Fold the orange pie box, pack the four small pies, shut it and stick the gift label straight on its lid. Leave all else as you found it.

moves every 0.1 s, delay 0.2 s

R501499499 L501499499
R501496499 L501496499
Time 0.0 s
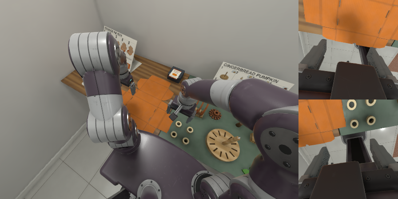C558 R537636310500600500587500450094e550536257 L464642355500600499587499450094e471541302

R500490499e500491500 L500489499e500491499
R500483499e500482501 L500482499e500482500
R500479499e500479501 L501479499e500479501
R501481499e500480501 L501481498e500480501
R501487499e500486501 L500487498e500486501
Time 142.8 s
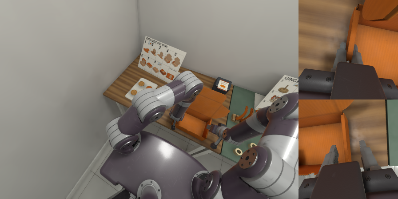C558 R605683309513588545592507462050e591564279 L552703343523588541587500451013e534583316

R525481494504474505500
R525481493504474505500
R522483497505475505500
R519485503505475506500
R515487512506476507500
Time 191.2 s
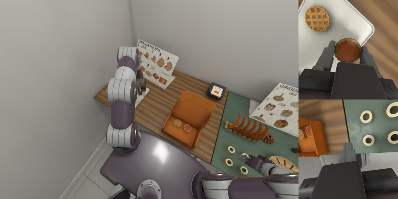C558 R622670265493588546583531454000e609552237 L482696396502597524600500491057e478579349

L532466458496511501500
L529475459495514502500
L522488463494516503500
L518496465493517503500
L517499464494517502500
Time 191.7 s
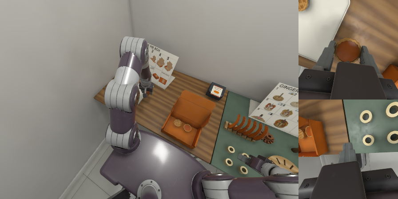C558 R622670266493588547583531454000e609552238 L496681377503599517596502471057e486563338

L516500462494518502500
L517499460494517502500
L519500454495511501500
L521502447
L524503439500498498500
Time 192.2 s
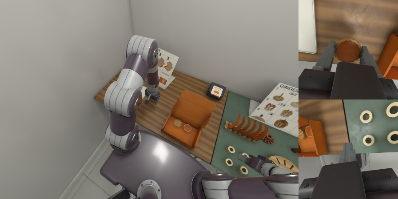C558 R622670265493588546583531454000e609552237 L506680357502600506582502443057e493559331

L526503435501494496500
Re500499500 L533504437501494495500e526501458
L543504443502495496500e531505453
L555503452504497496500
L562503458506499496500
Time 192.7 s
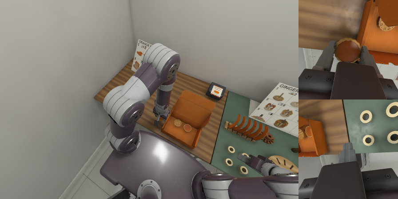C558 R622670266493588546583531454000e609552238 L521683325506599508585499448057e508557316

L563503462507500496500
L562507465506501495500
L551522479503501496500
L539535494
L521532501
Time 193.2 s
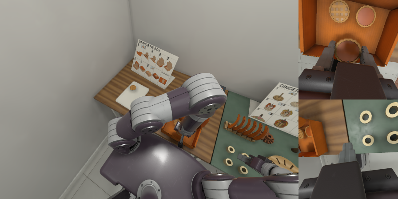C558 R621670266493588546583531454000e609552238 L553688304511597521586501449057e533562292

L508525501
L502521500
L500519499
L499516499
L500511500
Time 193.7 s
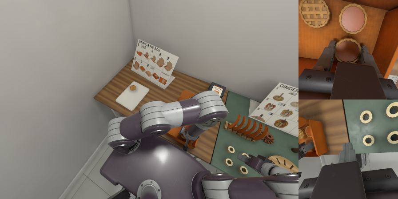C558 R621670266493588546583531454000e609552238 L561704304512597520586501449057e543578291

L499506500
hold
hold
L499499500
hold
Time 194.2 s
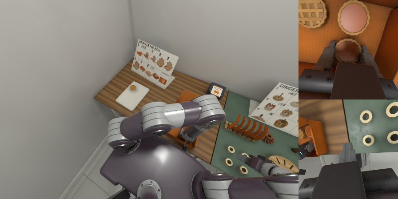C558 R622670266493588547583531454000e609552238 L561708304512597521586500449057e544583291

hold
hold
L498499500500500500513
hold
hold
L499500499
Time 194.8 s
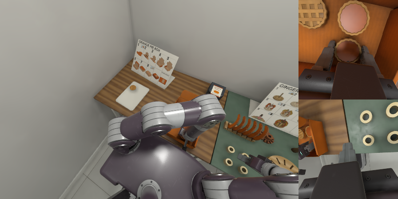C558 R621670266493588547583531454000e609552238 L561708304512597520586500449070e544583291

hold
hold
hold
L498494500
L498488500
L499481500
